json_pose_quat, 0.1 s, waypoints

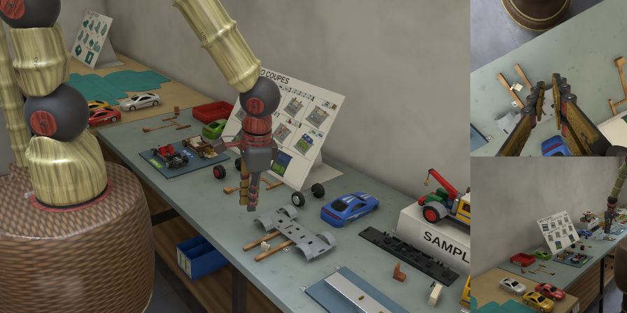R 373 -236 99, 6 15 -99, 40 90 16, 13. Base. Camera -147 -896 647, 52 72 -46, 81 -58 1
{"arm": {"position": [0.373, -0.236, 0.099], "rotation": [0.013, 0.208, 0.975, 0.079], "gripper": 0.013}, "base": [0.000, 0.000, 0.000]}

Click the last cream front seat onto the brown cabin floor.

{"arm": {"position": [0.354, -0.296, 0.089], "rotation": [0.030, 0.450, 0.890, 0.070], "gripper": 0.012}, "base": [0.000, -0.001, 0.000]}
